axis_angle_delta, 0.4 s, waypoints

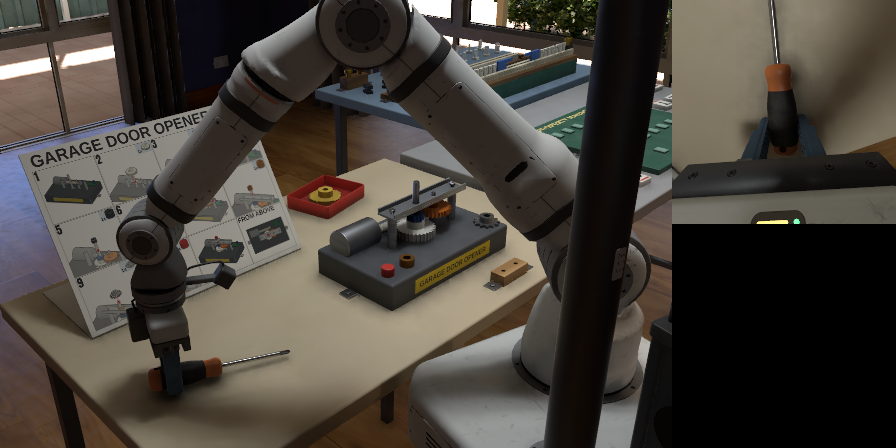R 341 468 20, 0 1 -100, -99 10 0, 33. Base. Camera -491 636 645, 80 -41 -44, -47 -88 -3

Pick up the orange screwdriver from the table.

position: 0.4 -3.8 4.9; rotation: 0.78 -0.09 0.61 8.1; gripper: 2.7
